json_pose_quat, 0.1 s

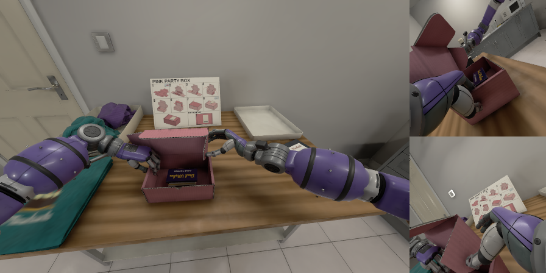R 572 -74 147, 12 93 -33, 98 -5 21, 65, tips 15 6 124, 21 87 126, 4 85 125, -12 85 122. L 555 143 51, -1 -28 -96, 7 96 -28, 3, tips 14 -40 123, 21 -58 126, 4 -58 127, -13 -59 122. Base. Camera 190 -12 463, 80 -11 -59, -13 -99 0
{"right": {"position": [0.572, -0.074, 0.147], "rotation": [0.329, -0.550, -0.604, -0.474], "gripper": 0.065, "thumb": [0.015, 0.006, 0.124], "index": [0.021, 0.087, 0.126], "middle": [0.004, 0.085, 0.125], "ring": [-0.012, 0.085, 0.122]}, "left": {"position": [0.555, 0.143, 0.051], "rotation": [0.001, -0.036, -0.989, 0.142], "gripper": 0.003, "thumb": [0.014, -0.040, 0.123], "index": [0.021, -0.058, 0.126], "middle": [0.004, -0.058, 0.127], "ring": [-0.013, -0.059, 0.122]}, "base": [0.000, 0.000, 0.000]}

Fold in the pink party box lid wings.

{"right": {"position": [0.572, -0.068, 0.146], "rotation": [0.324, -0.551, -0.603, -0.477], "gripper": 0.057, "thumb": [0.015, 0.011, 0.124], "index": [0.021, 0.085, 0.126], "middle": [0.004, 0.080, 0.125], "ring": [-0.012, 0.080, 0.122]}, "left": {"position": [0.555, 0.144, 0.040], "rotation": [0.005, -0.033, -0.990, 0.138], "gripper": 0.000, "thumb": [0.021, -0.079, 0.100], "index": [0.019, -0.031, 0.112], "middle": [0.005, -0.042, 0.118], "ring": [-0.012, -0.050, 0.119]}}
